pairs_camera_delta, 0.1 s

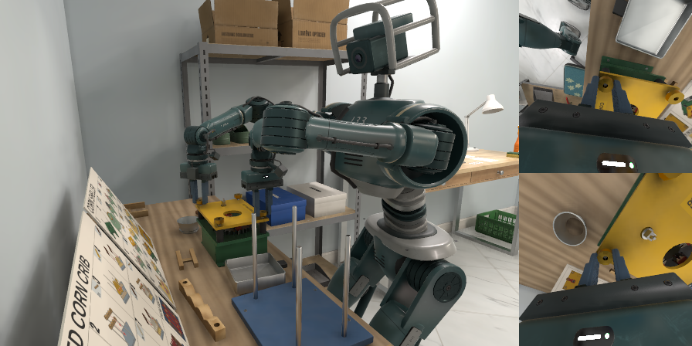R -193 87 1083, 2 98 21, 94 6 -34, 25. L 9 110 963, 2 98 22, -92 11 -39, 25. Base. Camera 455, -2 -98 -22

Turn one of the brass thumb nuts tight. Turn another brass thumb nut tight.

R: position x=+0 y=+0 z=+1 grip=-11 | L: position x=+0 y=+0 z=+1 rotation rx=+0.1 ry=-0.1 rz=+0.1 grip=-11 | base forward=+0 left=+0 turn_left=+0.0
